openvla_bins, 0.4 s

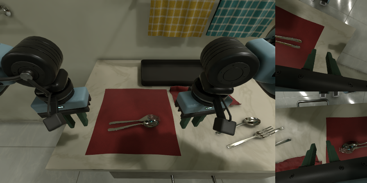R 157 95 357, 1 71 71, -99 12 -11, 28. L -180 94 358, 0 71 70, -99 12 -12, 28. Base. Head 0 45. Camera 1203, 0 -71 -71

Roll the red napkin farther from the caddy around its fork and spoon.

119 148 125 128 136 136 66 137 148 126 128 136 136 65 128 128 128 128 128
